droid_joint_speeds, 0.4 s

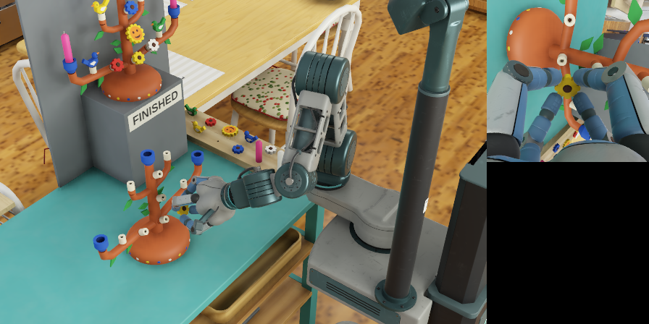R joints 1 -106 13 135 62 26 110, 435 278 989, 80 6 -60, 49 -64 59, 27, tips 0 -23 157, 22 0 158, 0 23 157, -24 0 157. Torso joints 575. Base. Camera -417 1143 2072, 49 -62 -62, -79 -61 -1

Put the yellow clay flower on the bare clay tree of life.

[-0.04, 0.04, 0.21, -0.05, -0.01, -0.09, 0.19, 0.92, 0.000, 0.000, 0.000, 0.000, 0.000, 0.000, 0.000, 0.002, 0.002, -0.002, 0.000, 0.000, 0.000, 0.000, 0.000, 0.000]
